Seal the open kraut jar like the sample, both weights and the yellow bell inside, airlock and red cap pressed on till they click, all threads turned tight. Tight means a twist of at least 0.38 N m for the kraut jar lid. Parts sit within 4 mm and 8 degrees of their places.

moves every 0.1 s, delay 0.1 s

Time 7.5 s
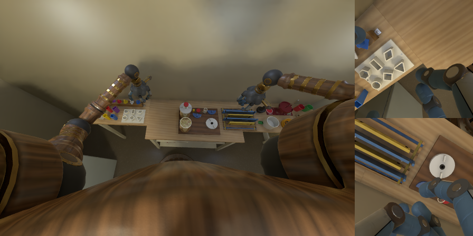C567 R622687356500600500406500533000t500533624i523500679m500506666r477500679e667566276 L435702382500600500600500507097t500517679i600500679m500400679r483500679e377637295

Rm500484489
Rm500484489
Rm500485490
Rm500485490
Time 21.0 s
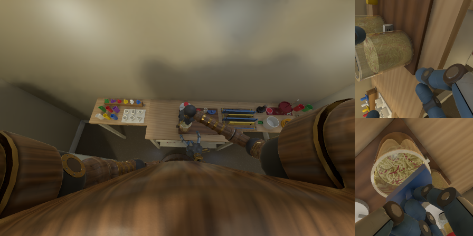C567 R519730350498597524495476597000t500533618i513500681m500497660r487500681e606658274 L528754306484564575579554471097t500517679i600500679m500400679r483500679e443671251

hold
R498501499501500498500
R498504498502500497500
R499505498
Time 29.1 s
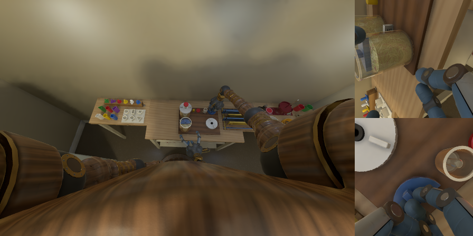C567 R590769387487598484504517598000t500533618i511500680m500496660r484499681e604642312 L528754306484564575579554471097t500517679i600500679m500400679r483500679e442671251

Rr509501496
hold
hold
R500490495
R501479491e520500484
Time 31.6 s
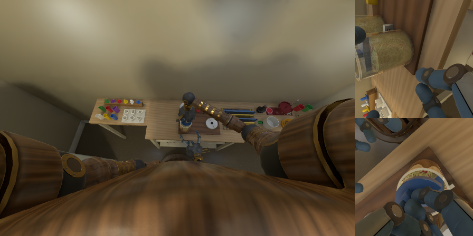C567 R519730342501598482495518598000t500533618i509500679m500496660r482500682e601655292 L528754306484564575579554471097t500517679i600500679m500400679r483500679e443671251

R499501498
hold
hold
R499500499500500499500
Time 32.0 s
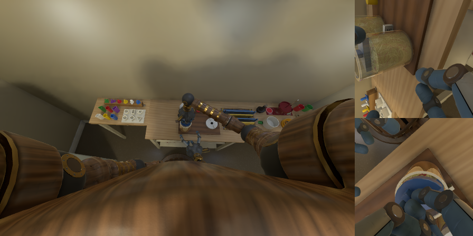C567 R519731342501598483495517598000t500533618i509500679m500496660r482500682e601655292 L528754306484564575579554471097t500517679i600500679m500400679r483500679e443671251

R498502500500501497500
R497503500499501496500
R498504499
R499505499
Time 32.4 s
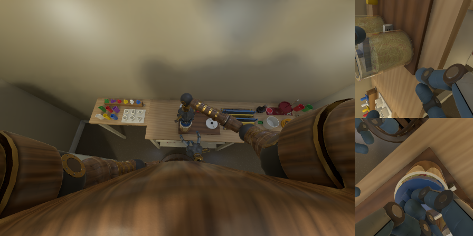C567 R518733342504598481497519598000t500533618i509500679m500496660r482500682e599655294 L528754306484564575579554471097t500517679i600500679m500400679r483500679e443671251

R500505499
R500504499
R499504499
R499505498
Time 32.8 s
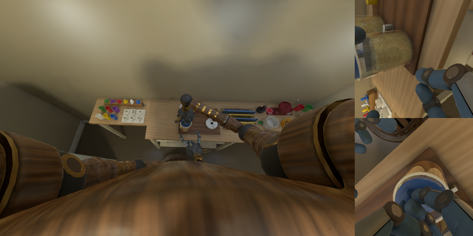C567 R518735342504598481497519598000t500533618i509500679m500496660r482500682e598655293 L528754306484564575579554471097t500517679i600500679m500400679r483500679e443671251

R499505498
R499504499
R499504499
R499504498
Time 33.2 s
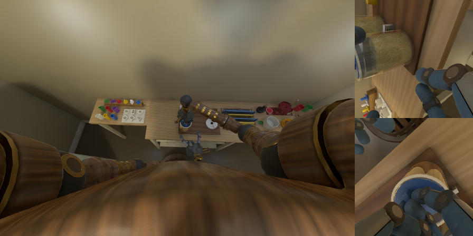C567 R518738342504598481497519598000t500533618i509500679m500496660r482500682e598656293 L528754306484564575579554471097t500517679i600500679m500400679r483500679e443671251

R499505498
R500505499
R499504499
R499504499
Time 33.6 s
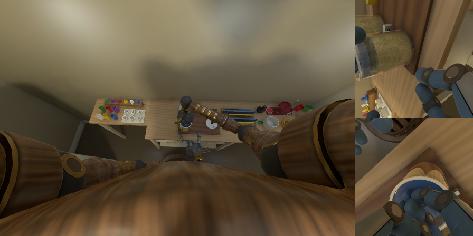C567 R518740342504598481497519598000t500533618i509500679m500496660r482500682e597656292 L528754306484564575579554471097t500517679i600500679m500400679r483500679e443671251

R499505499
R500504499
R500502499
hold
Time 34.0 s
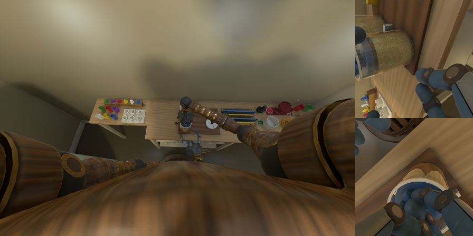C567 R519742342504598481497519598000t500533618i509500679m500496660r482500682e597656292 L528754306484564575579554471097t500517679i600500679m500400679r483500679e443671251

hold
Ri500500498r499500498
Ri511500502r488500501
hold
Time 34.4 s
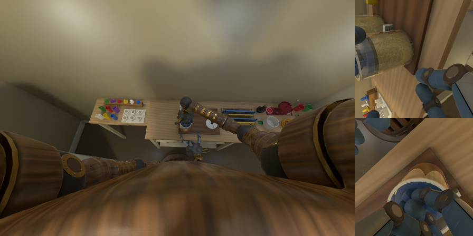C567 R519742342504598481497519598000t500533618i511500679m500496660r479500681e597656292 L528754306484564575579554471097t500517679i600500679m500400679r483500679e443671251

Ri512500501r489499500
R499500499r503500497
Ri502500499r508500497
Ri500500499
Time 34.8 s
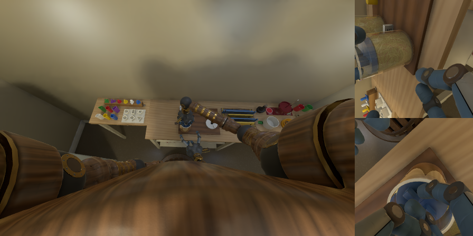C567 R519742342504598481497519598000t500533618i520500679m500496660r475500680e597656292 L528754306484564575579554471097t500517679i600500679m500400679r483500679e443671251

Ri499500500r505500499
Ri498500499
Ri499500500
hold
Ri501500500
R499498499
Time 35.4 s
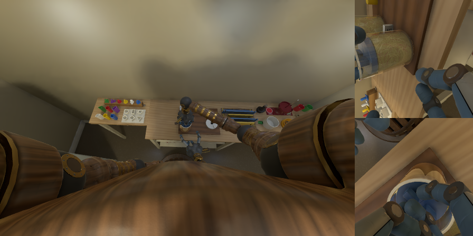C567 R519742342504598481497519598000t500533618i519500679m500496660r480500679e597657292 L528754306484564575579554471097t500517679i600500679m500400679r483500679e443671251

R499494499
R499489499
R500482499
R499478499e505496505
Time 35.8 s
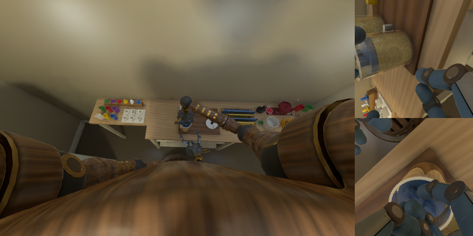C567 R519738342504598482497519598000t500533618i520500679m500496660r480500679e598656292 L528754306484564575579554471097t500517679i600500679m500400679r483500679e443671251

R499482499
R499489498
R499494499
hold
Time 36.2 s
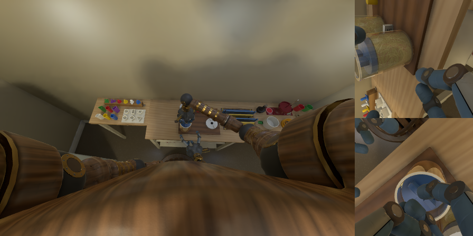C567 R518732342504598482497519598000t500533618i520500679m500496660r480500679e599655293 L528754306484564575579554471097t500517679i600500679m500400679r483500679e443671251

hold
hold
R511499500501491502500t500488530i499500500m500516515r501500500
R524499503501481504500t500446559i505500500m500529519r495500500
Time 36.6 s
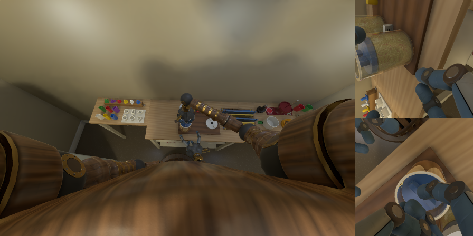C567 R520732342504598482491518598000t500532620i520500679m500499664r480500679e602654294 L528754306484564575579554471097t500517679i600500679m500400679r483500679e443671251

R533500505501474505500t500444557i511500500m500531515r489500500
R537502506501471505500t500443537i516500500m500523505r484500500
R538504506501470505500t500466509i518500500m500520501r482500500
R537506506501469505500t500475503i519500500m500519500r481500500
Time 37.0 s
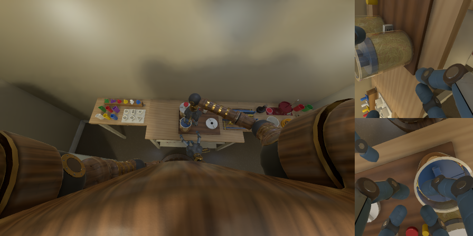C567 R536733345503599486450514586046t500467678i534500678m500534679r466500679e617644296 L528754306484564575579554470097t500517679i600500679m500400679r483500679e442671251

R536508506501469505500t500480500i519500500m500519500r481500500
R537510506501469504500t500482500i519500501m500519501r481500500
R536511507502469504500t500482500i519500500m500519500r481500500e526471508
R536512507502469504500t500482500i519500500m500519500r482500500
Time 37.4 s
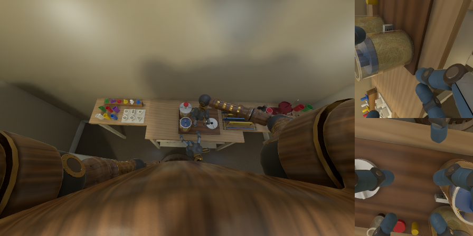C567 R552738348503599490415507553094t500442679i557500679m500556679r443500679e630631299 L528754306484564575579554471097t500517679i600500679m500400679r483500679e442671251

R536513506502469503500t500482500i518500500m500519500r482500500
R535514506502470503500t500483500i518500500m500519500r482500500
R533516506502470503500t500486500i515500500m500515500r485500500
R532518505502469503500r490500500
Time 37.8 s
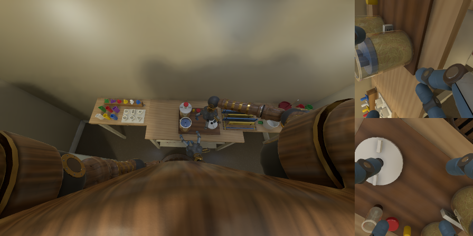C567 R568745351501600494400502508138t500421679i578500679m500579679r422500679e637621301 L528754306484564575579554471097t500517679i600500679m500400679r483500679e442671251

R530521504502469502500
R528524504503469502500
R525525504503470501500e501504494
R522524503503473501500m500501500e499518481
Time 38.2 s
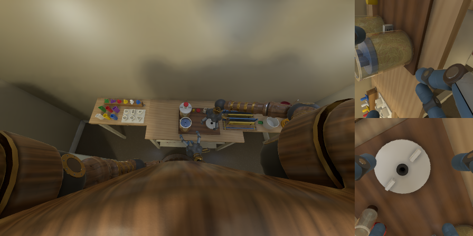C567 R581756353500600498408499461146t500417679i583500679m500582679r417500679e639618302 L528754306484564575579554470097t500517679i600500679m500400679r483500679e442671251

R515522501502480501500e497518484
R509517500502488500500e495514490
R504509499501495499500e496509494
R500502499
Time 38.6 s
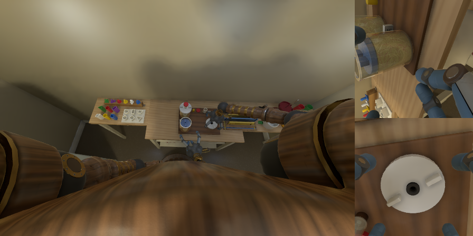C567 R586764354500600500418499443146t500417679i583500679m500583679r417500679e637624297 L528754306484564575579554470097t500517679i600500679m500400679r483500679e442671251

hold
hold
R499506499t500503500i497500500m500498500r502500500
R499512499t500509500i492500500m500492500r507500500
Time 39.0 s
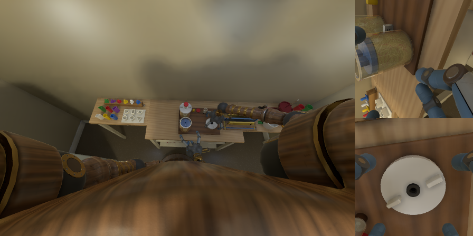C567 R586765354500600500418500443145t500417679i582500679m500583679r417500679e637624297 L528754306484564575579554471097t500517679i600500679m500400679r483500679e442671251

R499515499t500512500i488500500m500489500r511500500e491515493
R499514499i488500500m500488500r511500500e490520486
R500512499t500505500i488500500m500488500r512500500e491516490
R500509499t500504500i488500500m500488500r512500500
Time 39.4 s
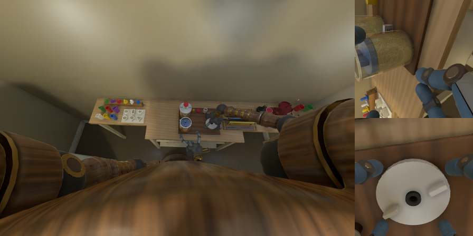C567 R586772355500600499418500443121t500429679i569500679m500570679r430500679e633631294 L528754306484564575579554471097t500517679i600500679m500400679r483500679e442671251

R499505498501499500500t500508500i490500500m500489500r512500500
Rt500511500i500499500m500495500r501500500
Rt500501499i496500499m500497499r504501499
Rt500507498i485500497m501486497r515501497
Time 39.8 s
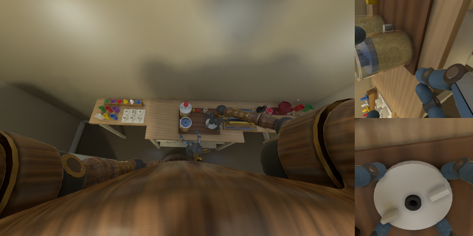C567 R586773354500600500418500442110t500434679i565500679m500564679r434500679e632632293 L528754306484564575579554471097t500517679i600500679m500400679r483500679e442671251

Rt500514497i474500494m500474494r526500494
Rt500518497i470500493m500471493r530500493
R499497499i471501493r529500493
R498489499500498500500m500473493
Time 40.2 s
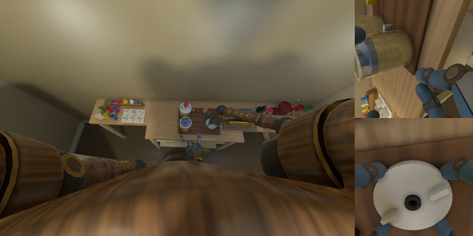C567 R586773354500600500418500442108t500434678i563499678m500562678r436500679e632632293 L528754306484564575579554471097t500517679i600500679m500400679r483500679e442671251

R497479499500493500500
R491470499500483500500
R484465499500474500500
R476465498500470500500
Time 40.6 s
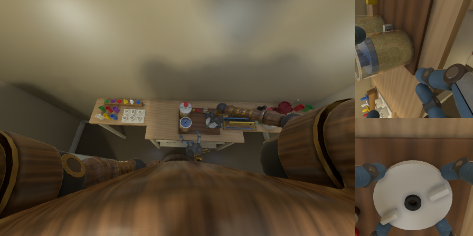C567 R582761354500600501434500424108t500434678i563500678m500562678r436500679e638623298 L528754306484564575579554471097t500517679i600500679m500400679r483500679e442671251

R471468497499469500500
R469471498499469500500
R468473498499469500500
R467474496500469500500
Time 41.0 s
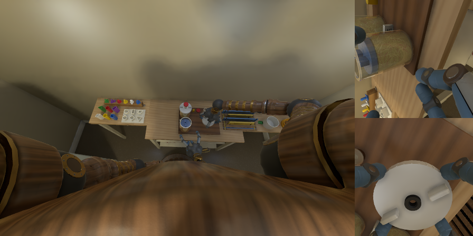C567 R569748354500600500477500403108t500434678i563500678m500562678r436500679e637611311 L528754306484564575579554471097t500517679i600500679m500400679r483500679e442671251

R466474496500469500500
R465476495499469500500e484481530
R465478494499470500500e486493519
R464479493500470500500e485494518
